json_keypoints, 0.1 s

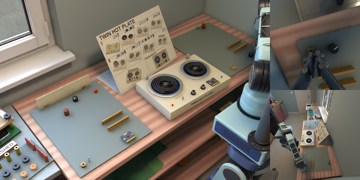R 381 -581 47, 0 0 -100, 0 100 0, 4. Base. Camera -357 913 1085, 58 -47 -67, -64 -77 -1
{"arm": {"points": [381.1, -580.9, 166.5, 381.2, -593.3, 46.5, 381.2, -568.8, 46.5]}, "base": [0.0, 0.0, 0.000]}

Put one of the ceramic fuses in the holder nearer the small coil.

{"arm": {"points": [381.1, -580.9, 168.5, 381.2, -591.1, 48.5, 381.2, -571.0, 48.5]}}
